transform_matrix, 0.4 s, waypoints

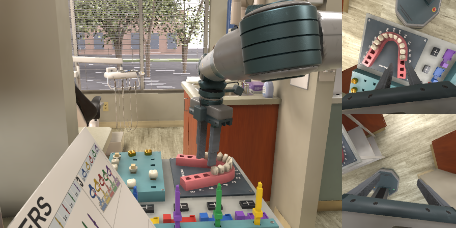R 476 -213 228, 0 0 -100, 0 -100 0, 128. L 492 316 53, 7 -6 -100, -84 53 -9, 39. Base. Camera 246 1055 374, 42 -87 -24, -90 -44 0
right matrix: 1.000 0.000 -0.001 0.476 0.000 -1.000 0.000 -0.213 -0.001 0.000 -1.000 0.228; gripper: 0.128
left matrix: -0.535 -0.842 0.071 0.492 -0.844 0.532 -0.062 0.316 0.014 -0.093 -0.996 0.053; gripper: 0.039
base: 0.000 0.000 0.000

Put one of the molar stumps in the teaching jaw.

left matrix: -0.067 -0.997 0.046 0.590 -0.998 0.066 -0.023 0.354 0.020 -0.047 -0.999 0.054
